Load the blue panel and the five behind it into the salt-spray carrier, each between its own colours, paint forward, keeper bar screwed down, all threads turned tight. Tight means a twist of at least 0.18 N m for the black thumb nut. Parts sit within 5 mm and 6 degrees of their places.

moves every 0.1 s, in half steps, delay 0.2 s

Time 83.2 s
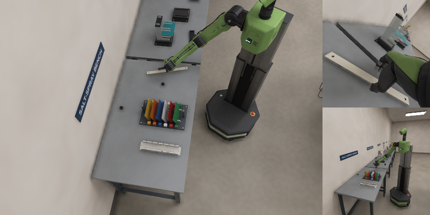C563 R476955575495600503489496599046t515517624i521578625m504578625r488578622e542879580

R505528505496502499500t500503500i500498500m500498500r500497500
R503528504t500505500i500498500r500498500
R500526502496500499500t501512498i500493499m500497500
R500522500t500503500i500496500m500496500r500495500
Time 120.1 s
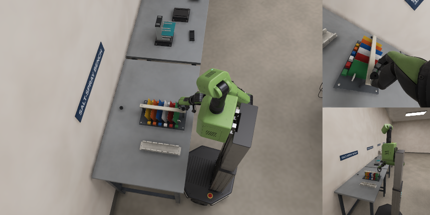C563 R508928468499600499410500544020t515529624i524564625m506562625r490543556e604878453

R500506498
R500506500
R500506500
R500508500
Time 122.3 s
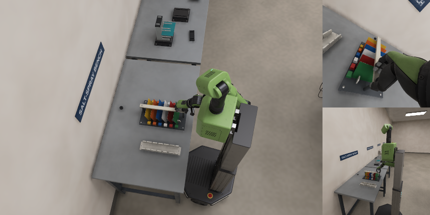C563 R507931462500600499408501540035t515522624i524571625m507571625r490540565e603880443

R507504572506504501500
R471504542504504499500m499496499
R447498481500502500500
R453496432494496499500
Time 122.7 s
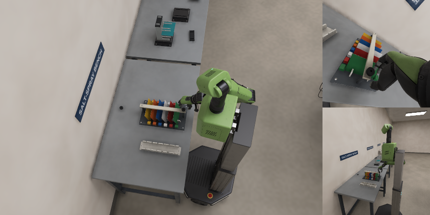C563 R509931474499600502409498542034t515523624i524572625m506571625r490540566e605875458

R493498428494496499500
R531498462496496501500t506506500
R553502523500500500500t502502500m500501500
R545502569504504499500
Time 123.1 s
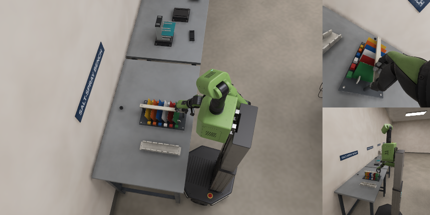C563 R507931462500600499408500540034t515522625i524571625m506571625r490540566e603880443

R509502569506504499500m499496499
R471502540506504499500m500496500
R447500481500500500500m500499500
R453498432494496499500
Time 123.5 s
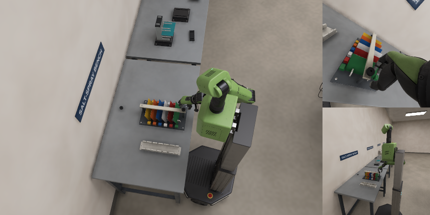C563 R509931474499600502409499542034t515523625i524572625m506572625r490540566e605875458

R493498430t501501500
R530498464496498501500t505506499
R553502523500500500500t501502500
R547500568504504501500
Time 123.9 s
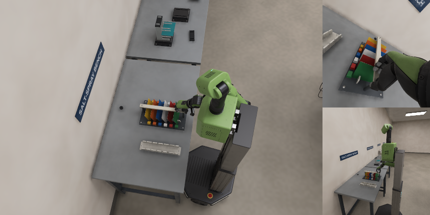C563 R507931462500600499408501540034t515522624i524571625m506571625r490540566e603880443

R509502569506504499500t499499500
R469504540506504499500
R447500481500500500500
R453498432494496499500
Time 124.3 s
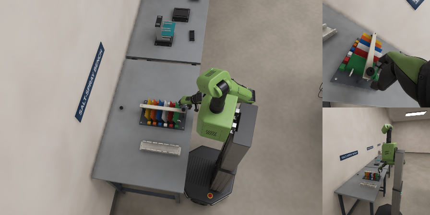C563 R509931474499600502409499542034t515522624i524572625m506572625r490540566e605876458

R493496430494496499500
R532496464496498501500t506506500
R555502523500500500500t502502500
R547502568504504501500
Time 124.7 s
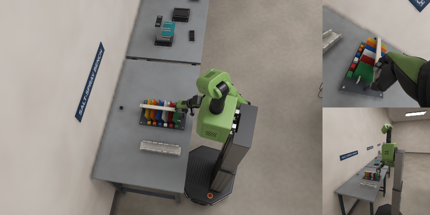C563 R507931462500600499408501540035t514522624i524571625m506572625r490540566e603880443

R507504570506504499500
R469504540506504499500m500496499
R447498479500500500500m500499500
R455496431494496499500
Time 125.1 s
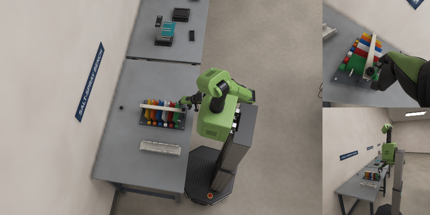C563 R509932474499600502409499542034t515522624i524572625m506571625r490540566e605876458

R493496430494496499500t501501500
R532498464496498501500t505506500
R553502523500500500500t501502500
R545502569504504501500
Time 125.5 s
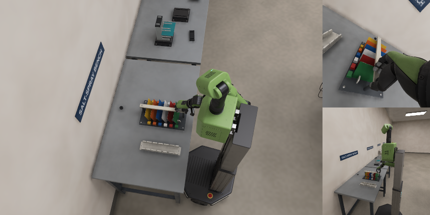C563 R507931462500600499408501540034t515522624i524571625m506571625r490540566e603880443

R509504569506504499500
R471504540506504499500
R447498481500500500500
R453496432494496499500
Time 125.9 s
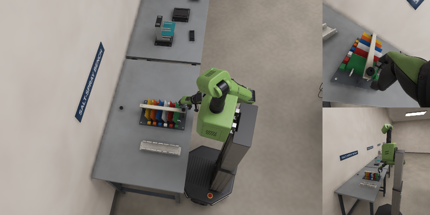C563 R509932474499600502409499542034t515523624i524572625m506571625r490540566e605876458

R491496431t501500500
R530498464496498501500t505505500
R553502523500500500500
R547502568504504501500t500501500
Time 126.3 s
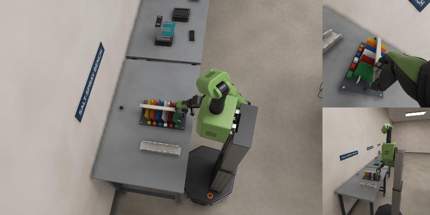C563 R507931462500600499408501540035t515522625i524571625m506571625r490540566e603880443

R509504569506504499500
R471504540506504499500
R447498479500500500500
R453498432494496499500
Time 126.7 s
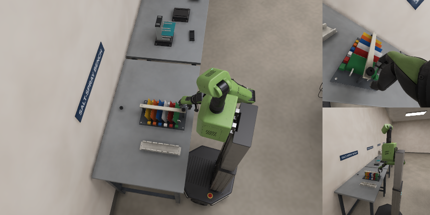C563 R509932474499600502409499542034t515522625i524572625m506571625r490540566e605876458

R491496431494496499500
R532496464496498501500t505506500
R555502523500500500500t502502500
R547502568504504501500t501500500
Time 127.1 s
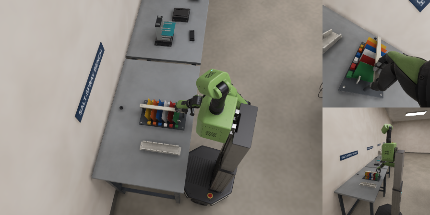C563 R507931462500600499408501540034t515522625i524571625m506571625r490540566e603880443

R507504570506504499500
R469504540506504499500
R447498479500500500500
R455498431494496499500
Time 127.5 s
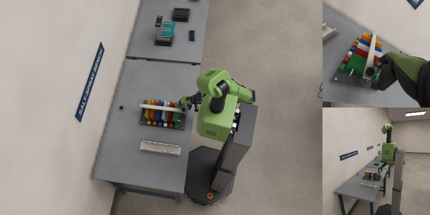C563 R509932474499600502409499542034t515522625i524572625m506571625r490540566e605876458

R493498430t501501500
R532498464496498501500t504506499
R553500523500500500500t501502500
R545500569504504501500
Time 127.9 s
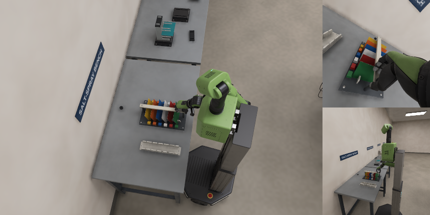C563 R507931462500600499408501540034t515522625i524571625m506571625r490540566e603880443

R509504569506504499500
R471504540506504499500
R447498481500500500500
R453498434494496499500
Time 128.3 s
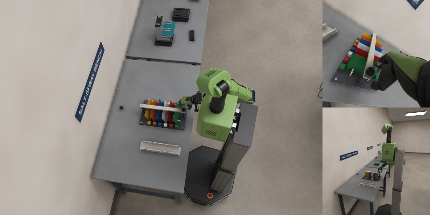C563 R509932473499600502409499542034t515523625i524572625m506571625r490540566e605876458

R491498431
R527498460496498501500t505506499
R533500508500500500500t501502499
R511500541504502501500
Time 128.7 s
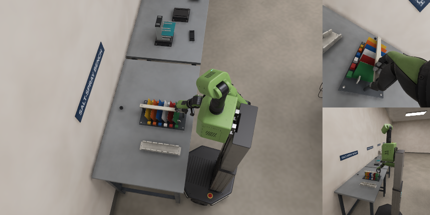C563 R507932462500600499408501540034t515522625i524571625m506571625r490540566e602880443

R499502536
hold
R498498500t500499500
hold
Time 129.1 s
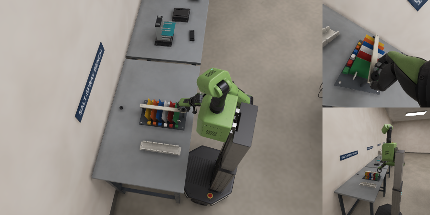C563 R508932468500600500409499541033t515523624i524571625m506571625r490540566e604878450

R504500503
R522500517500502498500
R534498528
R506498531502502500500
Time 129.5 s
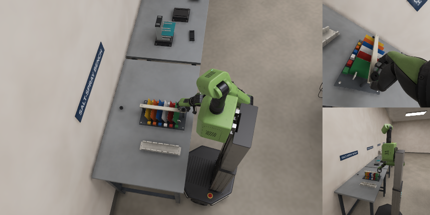C563 R510932469500600501409500541034t515522624i524571625m506571625r490540566e606876453

R468500520504502501500
R447500477500500500500
R453500434494496499500
R493498430492496499500
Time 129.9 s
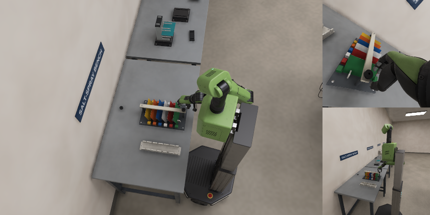C563 R507932472500600502409499542035t514521624i524571625m506571625r490540566e602879454

R531496462t504506500
R555500519502500500500
R547502566504502501500
R509504569506504499500
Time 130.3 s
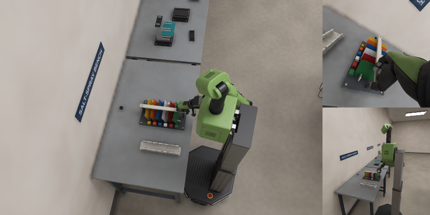C563 R509931464500600499409500541036t515522624i524571625m507576626r490540566e605877447

R471504542504504499500
R447500481500502500500
R453498432494496499500
R491496431494496499500t501500500
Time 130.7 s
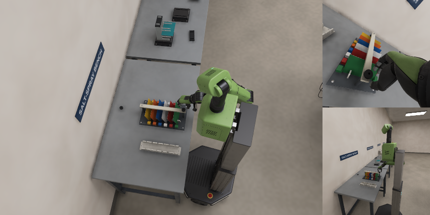C563 R507932472500600501409499542034t514522624i524571625m506571625r490540566e602879454

R532498464496498501500t505505500
R555502523500500500500t501502500
R547502568504502501500t500501500
R509504569506504499500
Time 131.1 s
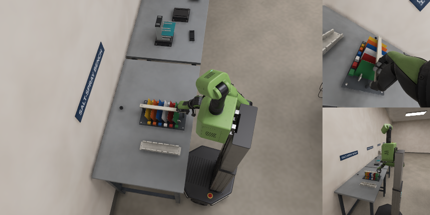C563 R509931464500600499409500541036t516522624i524571625m507576626r490540566e606877447

R471504540506504499500
R445498481500500500500
R453498432494496499500
R491496431492496499500t501500500
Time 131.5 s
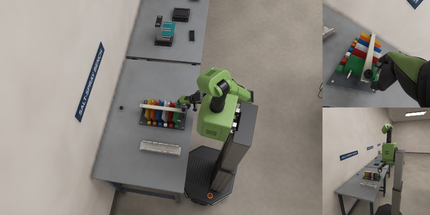C563 R507932472500600501409499542034t514522624i524571625m506571625r490540566e602879454

R532496464t505506500
R553500523502500500500t501502500
R547502568504502501500
R509504569506504499500
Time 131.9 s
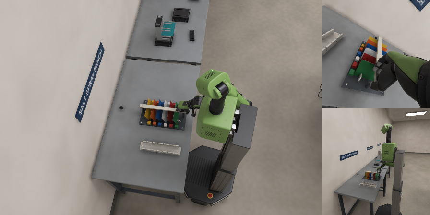C563 R509931464500600499409500541036t515523625i524571625m507575626r490540566e605877447

R471504542504504497500
R447498483500502500500
R453498434494496499500
R493498430494496499500t501500500
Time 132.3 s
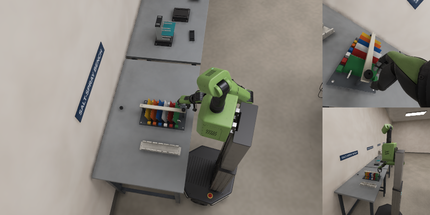C563 R507932472500600501409499542034t514522625i524571625m506571625r490540566e602879454

R527496458496498501500t507505500
R531500508500500500500
R512502543504502501500t501501500
R499502538
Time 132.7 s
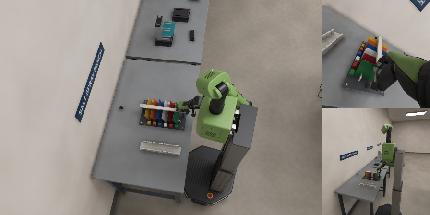C563 R508931463500600499409501541035t515522625i524571625m506572625r490540566e604879445

hold
hold
hold
hold
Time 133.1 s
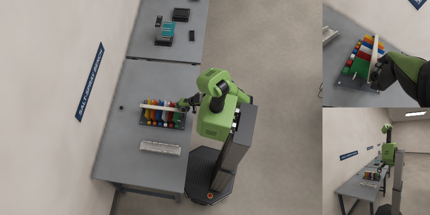C563 R508932468500600500409500541034t516522625i524571625m506571625r490540566e604878450

hold
R501502504
R501502504
hold
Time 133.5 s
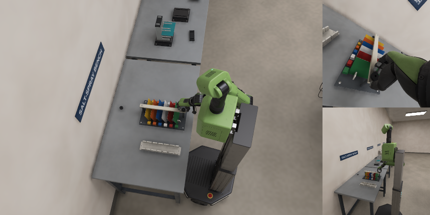C563 R508932468500600500409500541034t516522625i524571625m506571625r490540566e604878451

hold
R499500496510484499500
R499500492520468499500
R499500492526458501500
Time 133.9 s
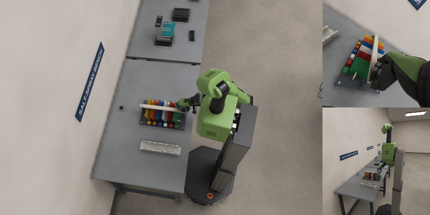C563 R508932468500600503408499538034t516522625i524571625m506571625r490540566e604878451

R501500492526460499500t499505500i500496500m500496500
R501502496518476498500i500495500m500495500
Rt500505500i500495500m500495500
R500500500t500505500i500495500m500495500
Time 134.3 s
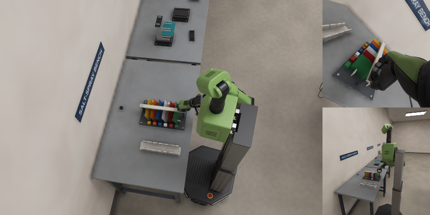C563 R508932467498598519401496513027t515526625i524568625m506568625r490540566e605877447

R500500500500500500500t500501500i500495500m500495500
R500500498i500495500m500495500
Rt500508498i499497499m500497499
Rt502522493i498492497m500492496r500500497
